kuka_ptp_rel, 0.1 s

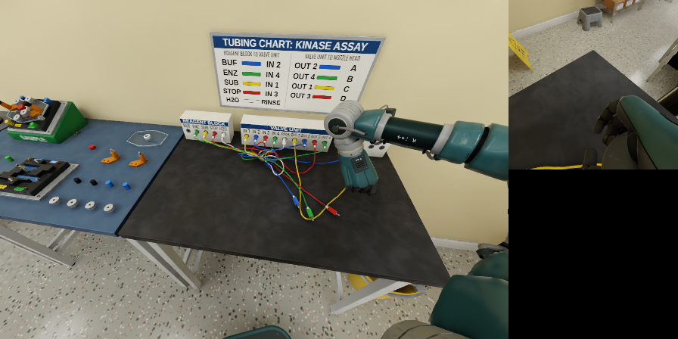R joints 109 67 -116 106 -90 110 41, 425 -399 93, 28 -36 -89, -96 -10 -26, 10, tips 17 29 106, 18 66 108, 7 43 74, -10 40 66, -21 39 60. Torso joints 653. Base. Head -12 46. Camera 132 -21 525, 68 -14 -72, -20 -98 0

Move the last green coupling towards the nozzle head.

PTP_REL {A1 -1.72, A2 -2.24, A3 1.06, A4 -3.93, A5 5.18, A6 -0.47, A7 7.35}
SET_index({index_x 0.3, index_y -1.0, index_z 0.1})
